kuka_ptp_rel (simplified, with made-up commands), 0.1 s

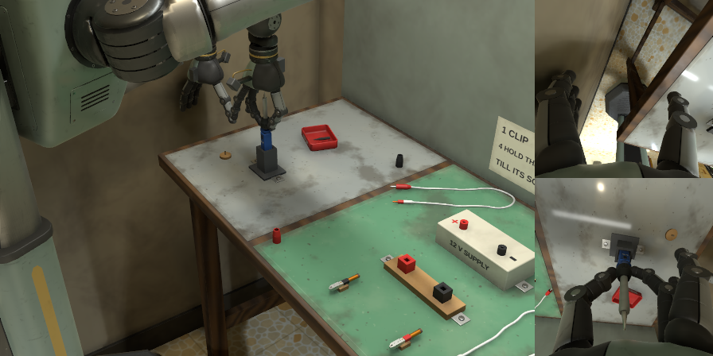R joints 106 33 -115 114 -69 5 86, 468 -153 911, 0 0 -100, 12 99 0, 16, tips 0 -17 144, 23 78 146, 0 16 146, -23 77 145. L joints 25 -1 -22 89 20 -114 92, 567 108 823, 0 0 -100, 0 -100 0, 126, tips 0 76 145, 23 -74 147, 0 -74 147, -23 -74 147. Torso joints 733. Camera -519 -926 1571, 66 52 -54, 60 -80 -3

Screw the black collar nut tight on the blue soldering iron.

R: PTP_REL {A1 -0.13, A2 0.22, A3 0.13, A4 -0.07, A5 0.07, A6 0.10, A7 0.61}
R: GRIP(0.6)
